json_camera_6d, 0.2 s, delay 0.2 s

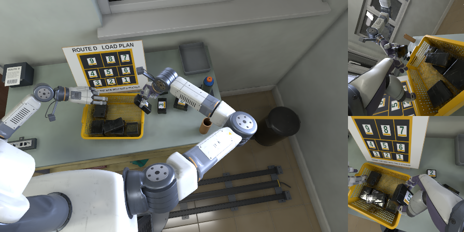R -149 -70 965, -52 70 48, -5 -59 81, 53, tips 15 14 124, 24 81 125, 6 82 125, -10 43 56, -22 42 51. L -364 -74 984, 30 -1 96, -95 -7 29, 70, tips 15 -4 124, 24 -89 126, 6 -89 125, -10 -40 66, -22 -39 60. Base. Camera 1052, 1 -36 -93
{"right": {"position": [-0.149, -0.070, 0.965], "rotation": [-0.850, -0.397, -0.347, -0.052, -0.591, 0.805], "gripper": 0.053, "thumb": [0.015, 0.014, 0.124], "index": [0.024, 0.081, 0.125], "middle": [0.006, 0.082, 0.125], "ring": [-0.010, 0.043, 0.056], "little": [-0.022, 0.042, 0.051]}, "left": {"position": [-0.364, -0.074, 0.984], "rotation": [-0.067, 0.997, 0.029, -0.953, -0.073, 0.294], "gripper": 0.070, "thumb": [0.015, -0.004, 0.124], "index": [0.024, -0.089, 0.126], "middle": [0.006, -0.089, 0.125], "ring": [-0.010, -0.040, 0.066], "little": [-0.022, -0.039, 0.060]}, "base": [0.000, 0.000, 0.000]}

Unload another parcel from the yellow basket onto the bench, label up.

{"right": {"position": [-0.108, -0.048, 0.988], "rotation": [-0.956, -0.215, -0.200, 0.013, -0.711, 0.703], "gripper": 0.038, "thumb": [0.016, 0.040, 0.119], "index": [0.023, 0.067, 0.123], "middle": [0.006, 0.068, 0.122], "ring": [-0.011, 0.043, 0.056], "little": [-0.021, 0.042, 0.051]}, "left": {"position": [-0.376, -0.071, 1.018], "rotation": [-0.081, 0.989, -0.125, -0.996, -0.077, 0.036], "gripper": 0.070, "thumb": [0.015, -0.004, 0.125], "index": [0.024, -0.090, 0.126], "middle": [0.006, -0.089, 0.125], "ring": [-0.010, -0.041, 0.066], "little": [-0.021, -0.039, 0.060]}, "base": [0.000, 0.000, 0.000]}
